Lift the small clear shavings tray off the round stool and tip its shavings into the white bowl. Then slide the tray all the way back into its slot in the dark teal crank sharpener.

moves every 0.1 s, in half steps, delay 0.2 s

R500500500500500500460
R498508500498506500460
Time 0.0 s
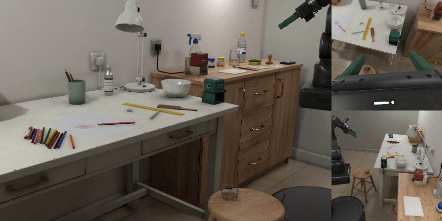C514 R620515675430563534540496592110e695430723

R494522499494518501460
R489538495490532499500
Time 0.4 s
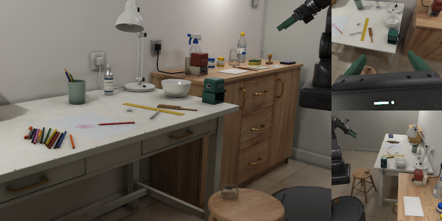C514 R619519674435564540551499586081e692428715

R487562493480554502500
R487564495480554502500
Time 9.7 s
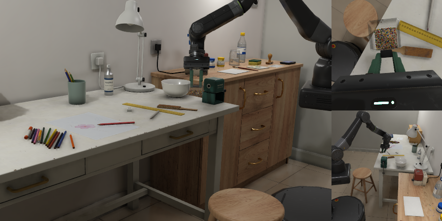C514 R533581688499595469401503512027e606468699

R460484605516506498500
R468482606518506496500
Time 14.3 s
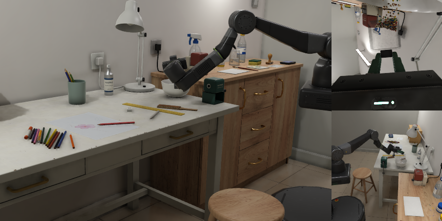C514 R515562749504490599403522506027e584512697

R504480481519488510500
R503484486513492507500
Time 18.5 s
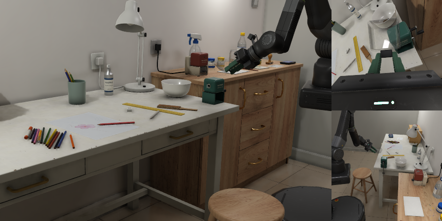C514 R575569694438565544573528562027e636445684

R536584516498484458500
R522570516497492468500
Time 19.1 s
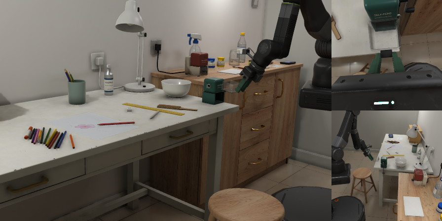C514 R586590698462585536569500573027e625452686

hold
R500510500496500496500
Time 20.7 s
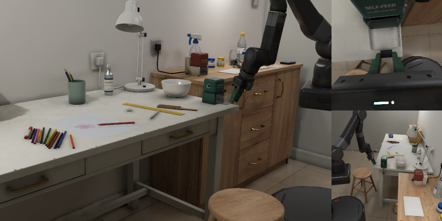C514 R580602702470591527568500573027e614459694

R465498534
R463498534
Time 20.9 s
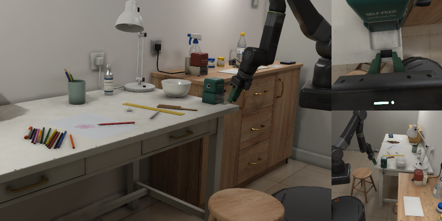C514 R577602704470592527568500573027e613460696

R467498531
R471498527
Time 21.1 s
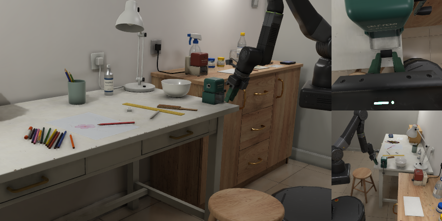C514 R574602707471592527568500573027e612460698

R476496523
R480496518
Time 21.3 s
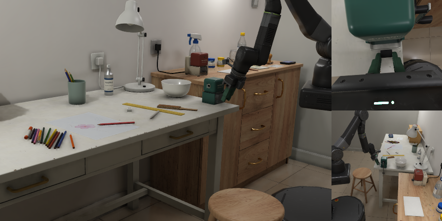C514 R571602710471592527568500573027e611461700

R485498514
R491498509
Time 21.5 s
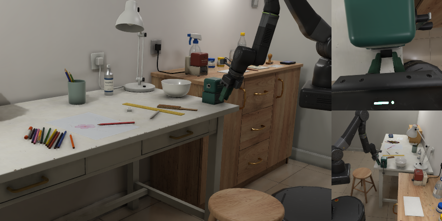C514 R569602712470592527568500573027e611461701

hold
hold
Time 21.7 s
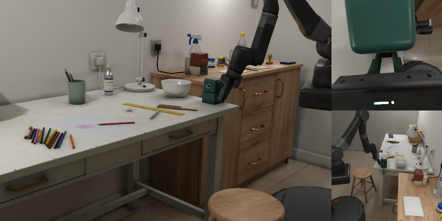C514 R568602713471592527568500573027e611461701

R496498504
R498498502500500502512
hold
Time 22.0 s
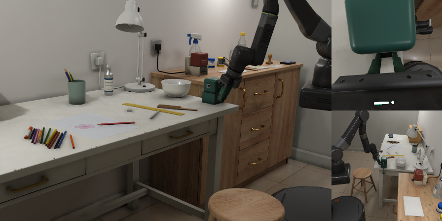C514 R568602713471592527568500573027e611461701

hold
hold
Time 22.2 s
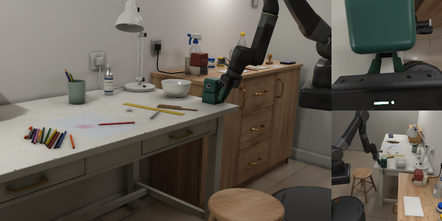C514 R568602713470592527568500573027e611461701

hold
hold
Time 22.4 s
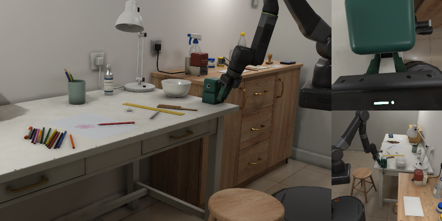C514 R568602713470592527568501573039e611461701

R504498498
R511494491
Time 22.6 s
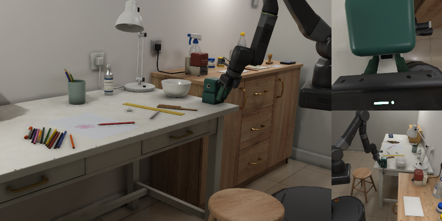C514 R568602713470591527568501573039e611461701

R520488484500500500540
R535474472500500500540
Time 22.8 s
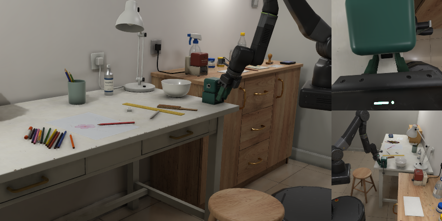C514 R569601712470591527568501573039e611461701

R546458461500500500540
R550446457500500500540
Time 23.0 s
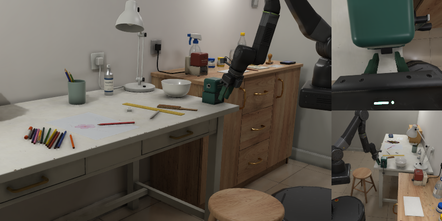C514 R572599709470591527568501573039e614459698

R548444459500500500540
R539454468500500500536
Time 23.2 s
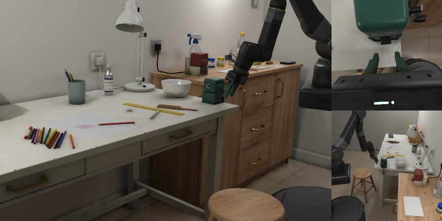C514 R577593704470591527568501573044e621453694

R526468479
R513484491
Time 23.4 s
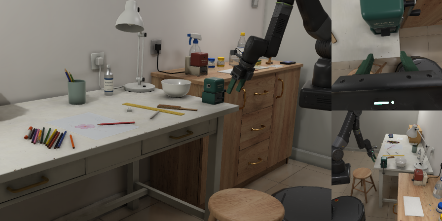C514 R581588701470591527568501573080e627449690

hold
hold
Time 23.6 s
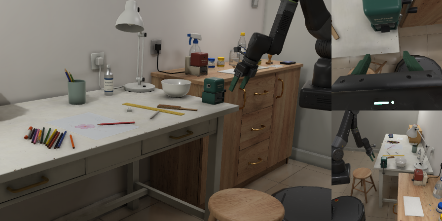C514 R583586699470591527568501573080e630447689

hold
hold
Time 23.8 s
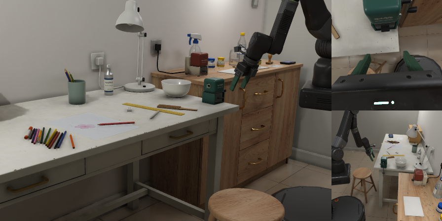C514 R583586699470591527568500573080e630447689

hold
hold
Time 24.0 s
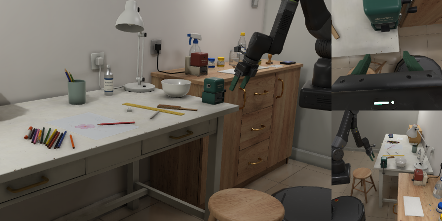C514 R583586699470591527568500573080e630447689

hold
hold
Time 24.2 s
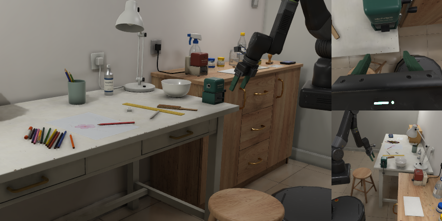C514 R583586699470591527568500573080e630447689

hold
hold
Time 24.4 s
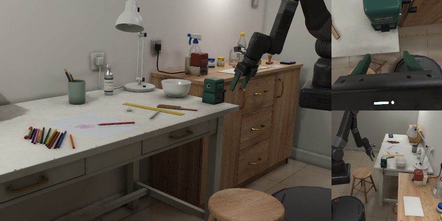C514 R583586699470591527568500573080e630447689

done
